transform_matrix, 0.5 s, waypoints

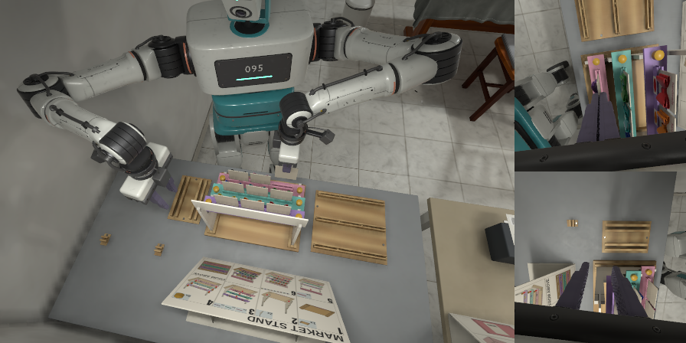R 420 -270 1071, -1 -1 -100, -90 43 0, 40. L 347 71 1021, 0 0 -100, 96 -29 0, 1. Base. Camera 723 -49 1730, -47 4 -88, 12 99 -2
right matrix: -0.426 -0.905 -0.007 0.420 -0.905 0.426 -0.007 -0.270 0.009 0.004 -1.000 1.071; gripper: 0.040
left matrix: 0.291 0.957 0.002 0.347 0.957 -0.291 0.003 0.071 0.004 0.001 -1.000 1.021; gripper: 0.001
base: 0.000 0.000 0.000

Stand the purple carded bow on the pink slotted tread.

right matrix: -0.427 -0.904 -0.005 0.420 -0.904 0.427 -0.013 -0.269 0.014 -0.001 -1.000 1.071
left matrix: 0.292 0.956 0.002 0.344 0.956 -0.292 0.005 0.066 0.006 0.001 -1.000 0.962; gripper: 0.000
